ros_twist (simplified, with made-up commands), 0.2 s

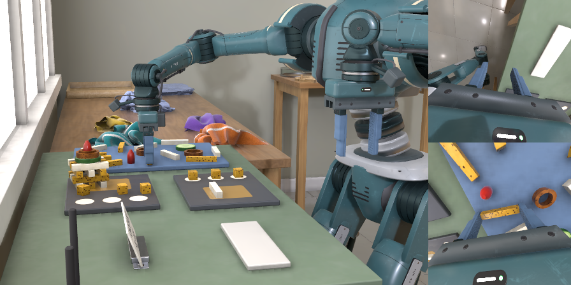R 462 -319 30, 0 2 -100, -30 -95 -2, 80. L 309 316 157, 0 0 -100, 97 -25 0, 50. Base. Camera 999 1126 382, -44 -87 -20, -89 45 0

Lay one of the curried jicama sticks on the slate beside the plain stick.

right_twist: {linear: {x: 0.000, y: 0.000, z: 0.000}, angular: {x: 0.00, y: 0.00, z: 0.00}}
right_gripper: {position: 0.076}
left_twist: {linear: {x: 0.000, y: 0.000, z: 0.000}, angular: {x: 0.00, y: 0.00, z: 0.00}}
left_gripper: {position: 0.050}
cmd_vel: {linear: {x: 0.000, y: 0.000}, angular: {z: 0.00}}
